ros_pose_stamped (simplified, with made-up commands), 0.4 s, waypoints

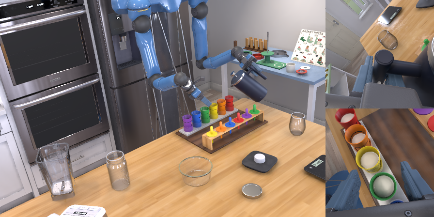R 511 -63 155, 14 63 -76, 98 -21 1, 68. L 574 268 264, 94 -12 -31, -32 -56 -77, 24. Base. Camera 2049 -1092 1049, -81 39 -44, 48 87 -11
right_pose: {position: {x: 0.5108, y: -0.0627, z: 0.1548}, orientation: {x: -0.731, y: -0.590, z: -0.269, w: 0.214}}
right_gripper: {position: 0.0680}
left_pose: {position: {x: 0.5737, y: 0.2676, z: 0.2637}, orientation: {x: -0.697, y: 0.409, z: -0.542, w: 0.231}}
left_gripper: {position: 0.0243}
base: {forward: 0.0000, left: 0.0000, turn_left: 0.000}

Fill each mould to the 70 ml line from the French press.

right_pose: {position: {x: 0.5098, y: -0.0625, z: 0.1545}, orientation: {x: -0.731, y: -0.590, z: -0.269, w: 0.213}}
left_pose: {position: {x: 0.5818, y: 0.2839, z: 0.2796}, orientation: {x: -0.762, y: 0.343, z: -0.540, w: 0.103}}
left_gripper: {position: 0.0000}
base: {forward: 0.0001, left: -0.0001, turn_left: 0.000}
